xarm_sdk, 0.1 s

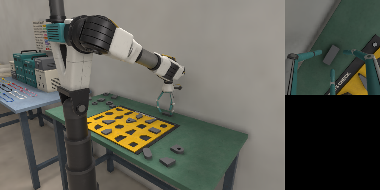R 664 -8 35, 1 1 -100, -98 -19 -1, 79, tips 0 -46 200, 39 23 200, -40 23 200. Base. Camera -358 -816 572, 66 68 -31, 72 -69 0
arm.set_servo_cartesian([664.1, -7.7, 34.9, -179.2, 0.2, -79.3])
arm.set_gripper_position(383)
arm.move_thumb(0.0, -45.9, 199.6)
arm.move_index(39.4, 23.0, 199.6)
arm.move_middle(-39.7, 23.2, 199.8)
base.move(0.0, 0.0, 0.0)

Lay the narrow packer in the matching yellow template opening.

arm.set_servo_cartesian([666.8, -9.0, 33.1, -178.7, 0.0, -79.4])
arm.set_gripper_position(384)
arm.move_thumb(0.0, -46.1, 199.6)
arm.move_index(39.7, 23.2, 199.6)
arm.move_middle(-39.7, 22.6, 200.0)
